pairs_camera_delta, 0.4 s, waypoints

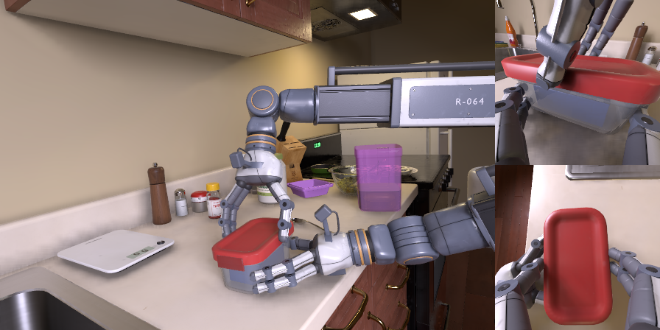R 13 120 561, -8 97 -24, -85 6 52, 93, tips 0 -57 146, 12 53 146, -12 53 147. L 35 172 566, -95 20 25, 22 -16 96, 126, tips 0 78 143, 12 -79 144, -12 -76 145. Camera 1189, -8 -99 -14

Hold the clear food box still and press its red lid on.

R: position x=+3 y=+6 z=+2 rotation rx=+0.4 ry=-0.4 rz=+3.2 grip=-15 thumb thumb_x=+0 thumb_y=+11 thumb_z=+1 index index_x=+0 index_y=-8 index_z=+1 middle middle_x=+0 middle_y=-8 middle_z=+0 | L: position x=+0 y=+0 z=+0 grip=-2 thumb thumb_x=+0 thumb_y=-4 thumb_z=+2 index index_x=+0 index_y=+6 index_z=+3 middle middle_x=+0 middle_y=+2 middle_z=+1
